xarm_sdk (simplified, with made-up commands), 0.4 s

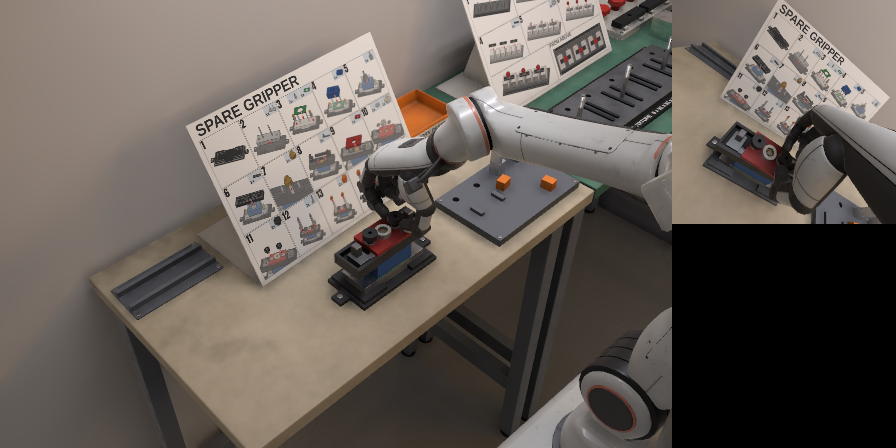R 507 29 92, 1 0 -100, 100 2 1, 15, tips 24 40 155, 27 90 156, 9 64 98, -14 60 88, -31 58 79. Base. Camera -168 690 942, 58 -46 -67, -65 -76 -4
arm.set_servo_cartesian([506.8, 29.5, 91.5, 179.6, -0.2, 91.1])
arm.set_gripper_position(94)
arm.move_thumb(23.9, 40.3, 155.0)
arm.move_index(26.7, 89.6, 156.5)
arm.move_middle(8.9, 63.8, 97.9)
arm.move_ring(-13.8, 59.6, 88.4)
arm.move_little(-30.8, 58.4, 79.3)
base.move(0.0, 0.0, 0.0)

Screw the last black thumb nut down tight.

arm.set_servo_cartesian([506.9, 29.4, 91.6, 179.6, -0.1, 91.1])
arm.set_gripper_position(18)
arm.move_thumb(8.4, 50.0, 155.0)
arm.move_index(40.2, 80.8, 156.6)
arm.move_middle(8.9, 63.9, 97.4)
arm.move_ring(-13.9, 59.6, 88.6)
arm.move_little(-30.0, 58.5, 78.4)
base.move(0.3, -0.1, 0.0)
